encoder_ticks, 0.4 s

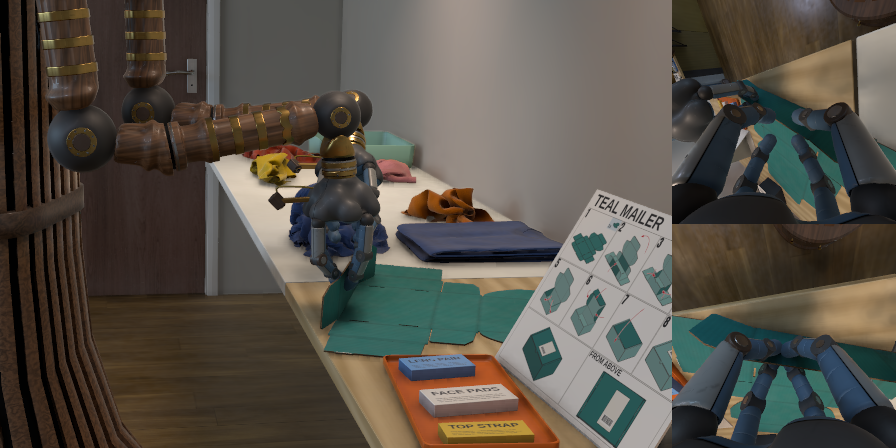R joints 9 0 -28 101 -1 -97 -36, 536 -87 864, 8 1 -100, 57 82 6, 5, tips 0 -17 175, 10 -3 172, -3 8 179, -11 -4 179. L joints 9 -5 -5 103 44 -95 -42, 517 77 918, 7 -69 -72, -72 47 -52, 40, tips 0 29 178, 30 0 179, 0 -30 179, -30 -1 179. Torso joints 575. Base. Camera 737 -1822 1323, -12 97 -20, 99 13 3
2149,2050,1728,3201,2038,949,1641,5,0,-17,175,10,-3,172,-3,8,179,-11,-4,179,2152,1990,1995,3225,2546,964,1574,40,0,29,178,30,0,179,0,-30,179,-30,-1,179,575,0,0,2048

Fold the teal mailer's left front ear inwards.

2154,2038,1735,3212,2041,944,1577,0,0,-3,167,-6,1,161,1,-23,156,21,0,157,2185,1962,2040,3240,2580,918,1514,40,0,30,179,30,0,179,0,-29,179,-30,-1,179,575,0,0,2048
